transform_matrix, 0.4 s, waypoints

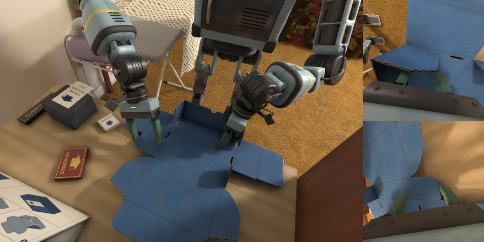R 546 -147 55, 42 36 -83, 1 -92 -39, 76. L 435 77 16, 23 -19 -96, 97 -9 24, 50. Base. Camera 838 43 565, -60 -17 -78, -33 94 4
right matrix: 0.906 0.010 0.423 0.546 -0.157 -0.921 0.358 -0.147 0.394 -0.390 -0.832 0.055; gripper: 0.076
left matrix: 0.128 0.966 0.226 0.435 0.978 -0.086 -0.188 0.077 -0.163 0.245 -0.956 0.016; gripper: 0.050
base: 0.000 0.000 0.000

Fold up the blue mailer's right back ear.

right matrix: 0.907 0.010 0.422 0.539 -0.157 -0.920 0.359 -0.128 0.392 -0.391 -0.833 0.092
left matrix: 0.137 0.966 0.221 0.436 0.977 -0.095 -0.188 0.078 -0.161 0.242 -0.957 0.006
